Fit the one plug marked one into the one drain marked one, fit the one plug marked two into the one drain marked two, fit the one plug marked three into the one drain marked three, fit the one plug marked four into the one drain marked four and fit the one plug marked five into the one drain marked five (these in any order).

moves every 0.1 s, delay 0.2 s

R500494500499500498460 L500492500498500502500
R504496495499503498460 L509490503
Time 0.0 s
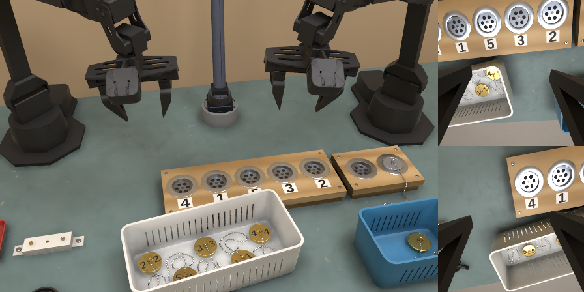C540 R462611400499600501600501507066 L535606399501600501600499506066

R509499488499509498460 L522486507497500502500
R516506478499517498462 L539482513496500502500
R522513470499525498500 L553481517
R527519463499531497500 L562485520495499502500
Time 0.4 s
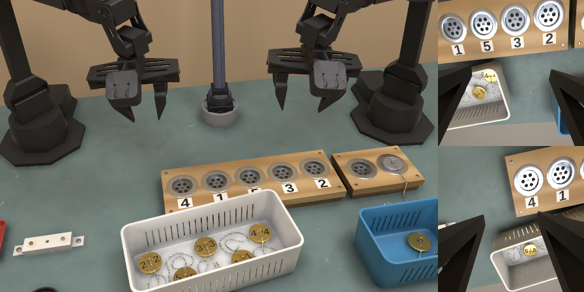C540 R463612398498600501600502502040 L538607400502600501600498506066

R531524459500535496500 L566490521495499501500
R533526457501536495500 L567493522495500500500
R533527457503537495500 L567494522496500500500
R533528459505537494500 L566495522496500500500
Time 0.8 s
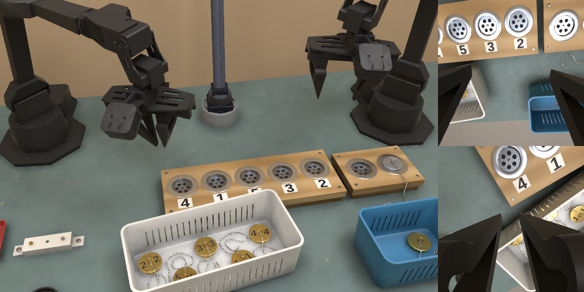C540 R471620387499600502595501467016 L556605406502600499600498506066

R533529460507537493500 L567495522496499499500
R532532462509536491500 L566496523
R530536466511534490500 L566497524497499498500
R525540473513531490500 L558497522
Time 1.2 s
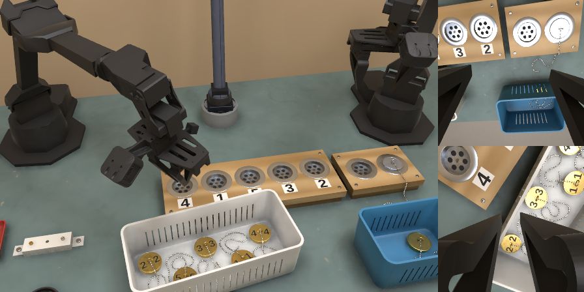C540 R481632375505600508572502431016 L577604413504600496600496506066

R520544483514526491500 L547497519498499499500
R515540490511518492500 L531498513
R511531495507511494500 L517498508
R507521498504505495500
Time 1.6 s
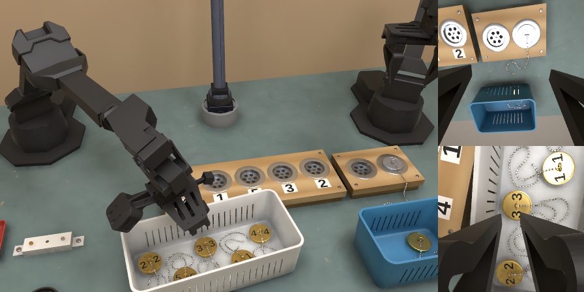C540 R488649367519596520543510411016 L596604420506600495600494506066

R504513500
R503505500501501498500
hold
hold
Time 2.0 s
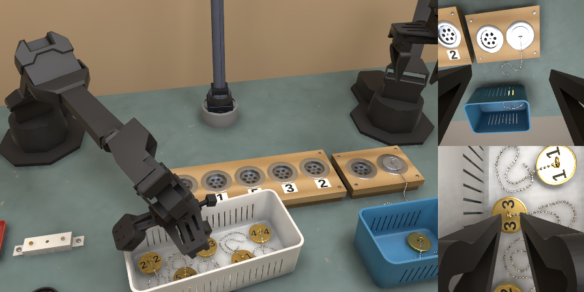C540 R489655367522595523540513409016 L597605420506600495600494507066

hold
hold
R503494502499500497500
R504496505498499497500
R503506507499499498500
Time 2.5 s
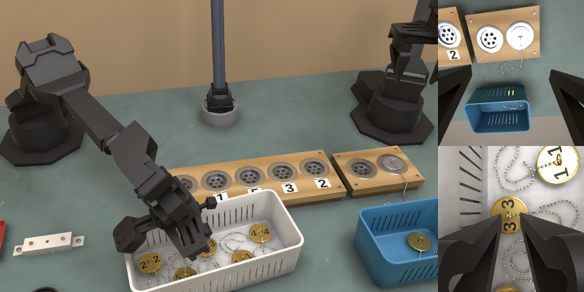C540 R489656367522595523540513409016 L597605420506600495600494507066

R503512506499499499500
R503510504
R503507502499500498484
hold
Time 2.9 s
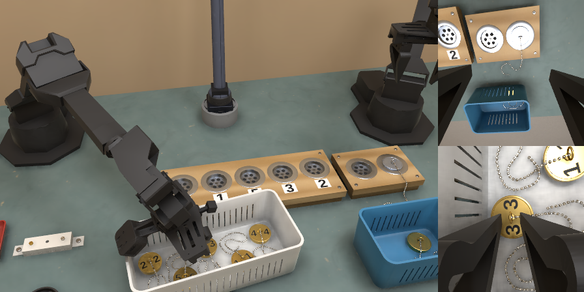C540 R489661369522595524541514410016 L597605420506600495600494507066

R502499500500500499500
R502497500
hold
hold
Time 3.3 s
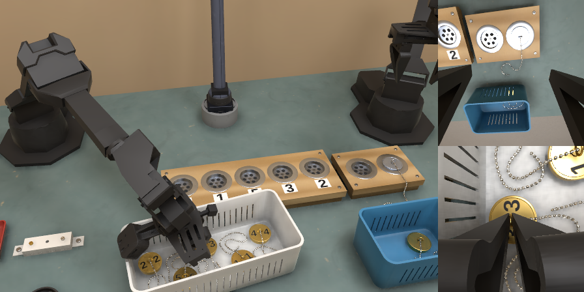C540 R489663369522595524541513410002 L597605420506600495600494507066

R505476498498500498500
R509457496496501496500
R516445496494501497500
R523436496492501496500
R533429502490502495500
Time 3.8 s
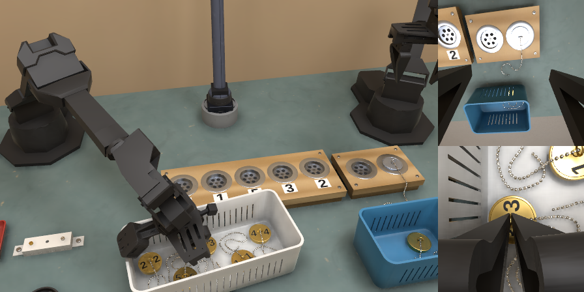C540 R490661369522595524540514409001 L597605420506600495600494507066

R542426510488502494500
R551424522485503491500
R556427534484503489500
R557439545486504488500
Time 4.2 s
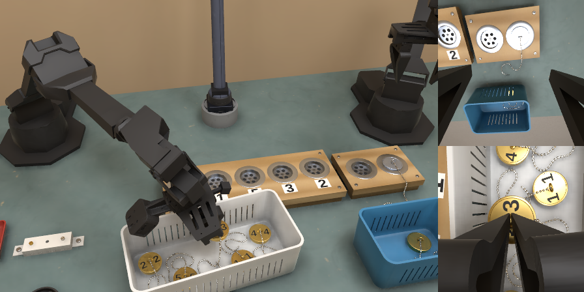C540 R497648369523596518537508407001 L597605420506600495600494507066

R556449551488504489500
R549471556492504493500
R542490560496504497500
R537502562500504499500
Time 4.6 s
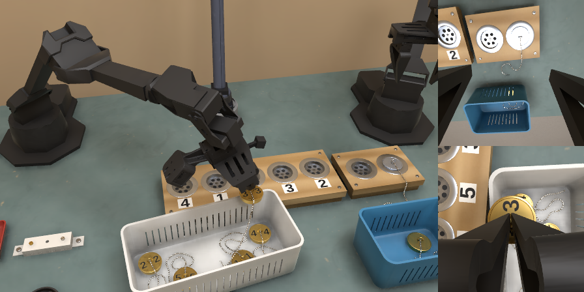C540 R514637381529596505532496406001 L597605420506600495600494507066

R534511561502504500500
R529520553503503499500
R525522543503502497500
R519521530503501497500
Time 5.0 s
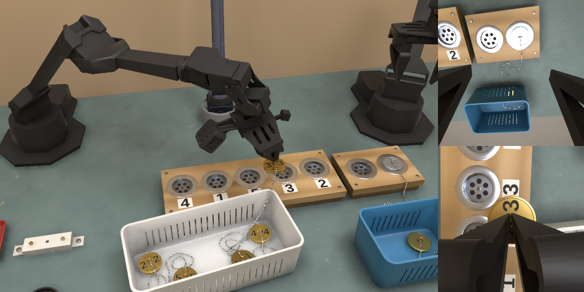C540 R527641404527596504527496404001 L597605420506600495600494507066

R512519519
R508511511
R505504507501501497500
hold
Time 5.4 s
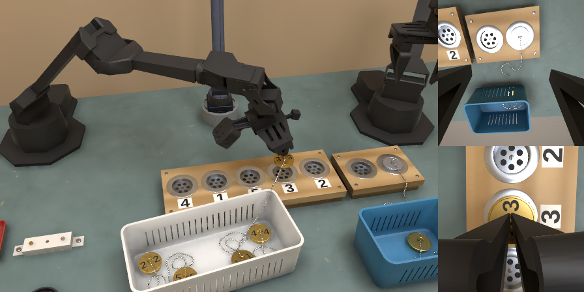C540 R532649414529596507526499403001 L597605420506600495600494507066

R503495503500500497500
hold
hold
hold
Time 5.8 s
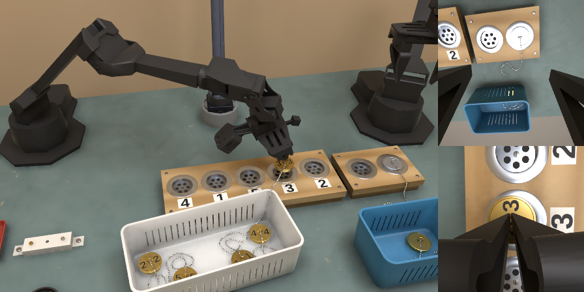C540 R532652415529596507525500403001 L597605420506600495600494507066

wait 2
R503484498499500496500
R503482494499500495500
R502490493499500496500
R501499494500500498500
R500502496
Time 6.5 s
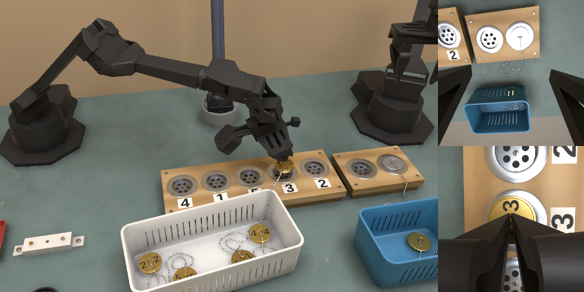C540 R533653414529595507526499403001 L597605420506600495600494507066

R501504499
R501504500
R502502500
R502501500
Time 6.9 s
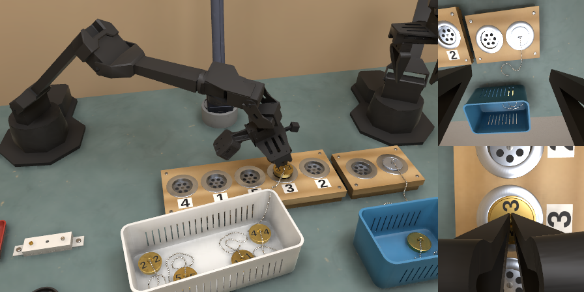C540 R532655413529595507526499403001 L597605420506600495600494507066

R502502499
R502503498
R502504497
R502504495
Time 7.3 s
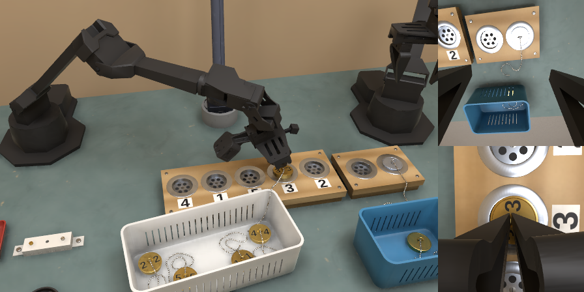C540 R532657414529595508526500403002 L597605420506600495600494507066

hold
hold
hold
hold
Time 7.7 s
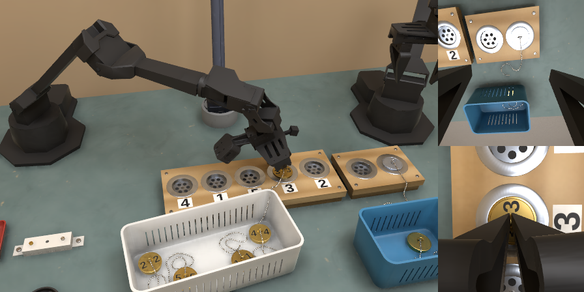C540 R532658414529595508526500403001 L597605420506600495600494507066

hold
R502499497499500498515
R502497497
hold
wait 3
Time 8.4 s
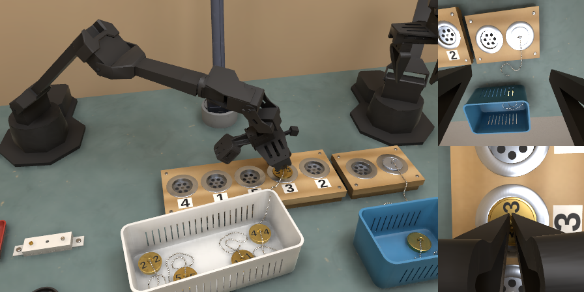C540 R532658414530595508526500403006 L597605420506600495600494507066

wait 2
R502474495498501498500
R500455491497501497500
R492442482496502499500
R483437472495503502500
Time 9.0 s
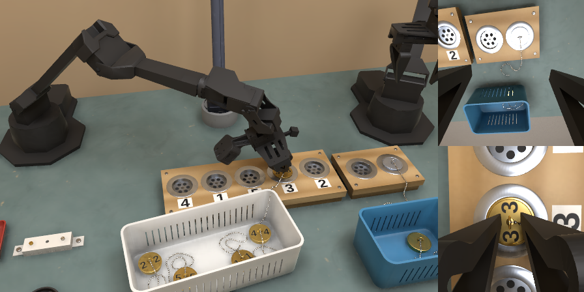C540 R532657413529595507526500403016 L597605420506600495600494507066

R472436460494504505500
R463440452493505506500
R457447448493505507500
R455452446493505506500
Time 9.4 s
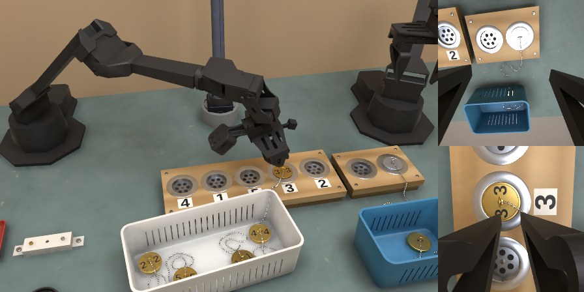C540 R527649408523597505524499403016 L597605420506600495600494507066

R454459446493504506500
R454468446494504506500
R454482445495504507500
R454495445495505508500
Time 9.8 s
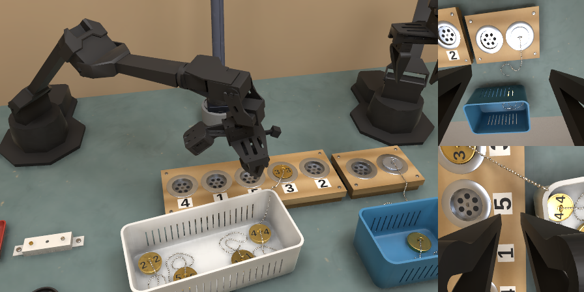C540 R513642392510600499520497402016 L597605420506600495600494507066

R455501444495505507500
R457506444495505506500
R458511445494504506500
R460517447494504505500
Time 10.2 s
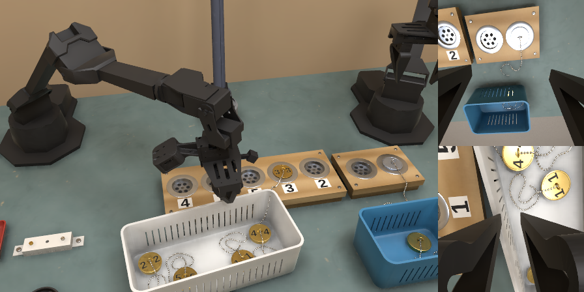C540 R497642372499600494515494401016 L597605421506600495600494507066

R465522454494504504500
R471524462494503503500
R481524474495502502500
R489520484496501502500
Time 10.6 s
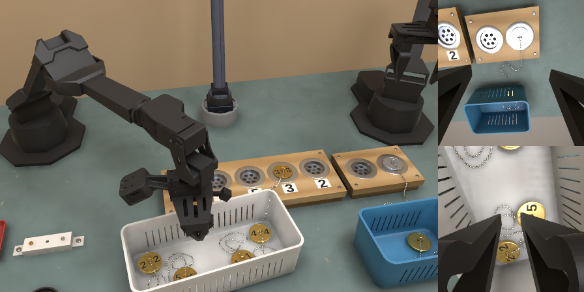C540 R485647358493599490512490401016 L597605421506600495600494507066

R496514492
R499507496
R500502498
hold
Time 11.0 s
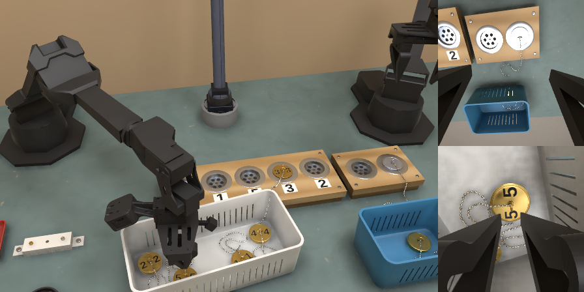C540 R480655352490599486510487401016 L597605421506600495600494507066

hold
hold
R503496495498501498500
R504498493
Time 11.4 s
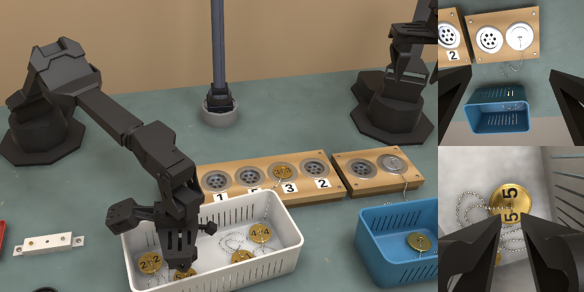C540 R480657352489598486510487401016 L597605421506600495600494507066

R503503494
R502504495498500498500
R501503496
R500503498499500499500
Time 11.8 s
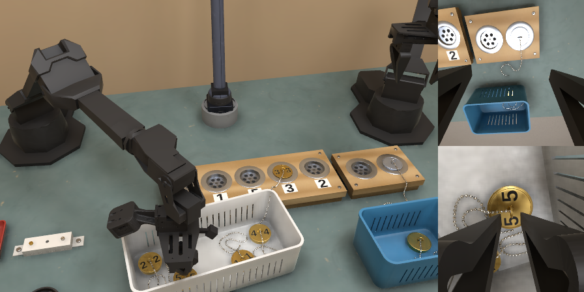C540 R480659351490598486510487401016 L597605421506600495600494507066

R499501498
hold
hold
R500496497499501500484
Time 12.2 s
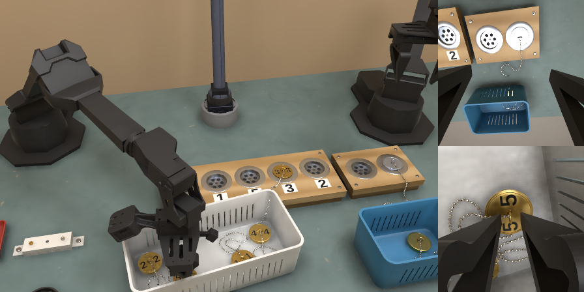C540 R480661351490598486510487401016 L597605421506600495600494507066

hold
hold
R501492497499500499500
hold
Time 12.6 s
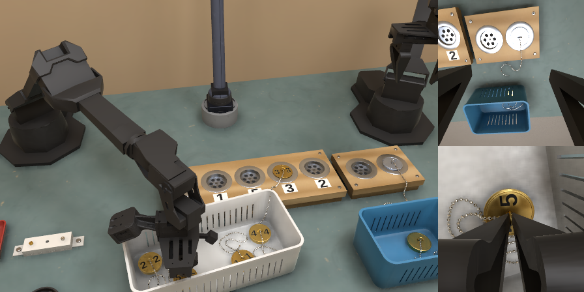C540 R480662351489598486510487401002 L597605421506600495600494507066

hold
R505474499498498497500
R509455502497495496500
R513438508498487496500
